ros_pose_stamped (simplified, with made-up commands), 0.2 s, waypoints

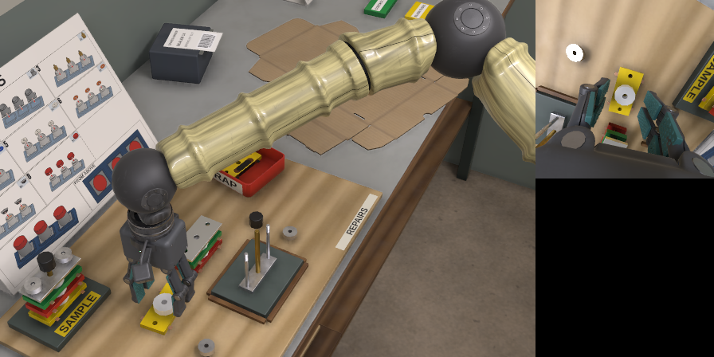R 709 205 859, 0 0 -100, 90 43 0, 58. Camera 46 577 1774, 55 -49 -68, -67 -74 -1
pose: {position: {x: 0.7091, y: 0.2046, z: 0.8592}, orientation: {x: -0.535, y: -0.845, z: 0.000, w: 0.001}}
gripper: {position: 0.0582}

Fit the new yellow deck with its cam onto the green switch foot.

pose: {position: {x: 0.7092, y: 0.2044, z: 0.8489}, orientation: {x: -0.535, y: -0.845, z: 0.000, w: 0.001}}
